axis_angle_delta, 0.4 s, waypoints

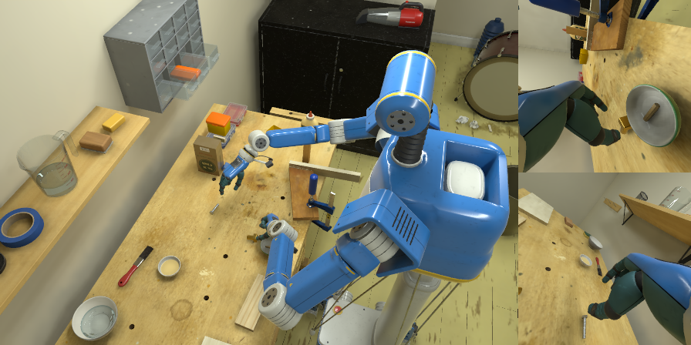R 624 -75 176, 17 26 -95, 52 79 31, 32, tips 15 14 124, 15 79 125, 6 44 74. L 475 -4 63, 60 9 -80, -14 99 0, 29, tips 15 -17 124, 15 -77 126, 6 -44 75. Base. Camera 147 856 1436, 24 -62 -75, -94 -33 -2

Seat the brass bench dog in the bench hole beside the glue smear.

right position: 0.0 -0.1 -0.1; thumb: 0.0 0.0 0.0; index: 0.0 0.0 0.0; middle: 0.0 0.0 0.0
left position: 1.5 0.2 -4.1; rotation: -0.29 0.93 -0.21 2.2; thumb: 0.0 0.0 0.0; index: 0.0 0.0 0.0; middle: 0.0 0.0 0.0
base: 0.0 0.0 0.0
